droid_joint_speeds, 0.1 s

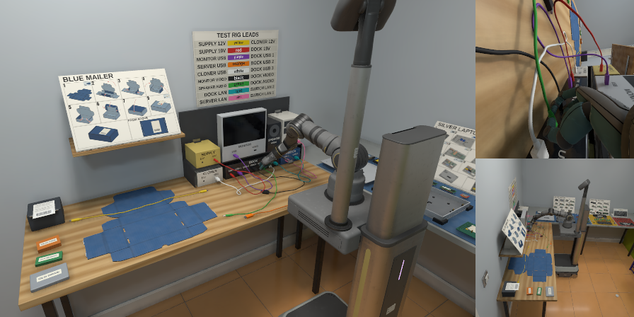R joints -7 71 -34 70 -80 -65 10, 637 -9 19, 57 0 -82, 0 100 0, 0, tips 15 28 90, 20 45 92, 6 36 54. Torso joints 580. Base. Camera -641 873 753, 80 -45 -40, -50 -87 -1

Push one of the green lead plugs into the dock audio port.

[0.00, 0.00, 0.00, 0.00, 0.00, 0.00, 0.00, 0.99, 0.000, 0.030, -0.020, 0.003, -0.031, -0.020, 0.000, 0.000, 0.000, 0.000, 0.000, 0.000, 0.00]
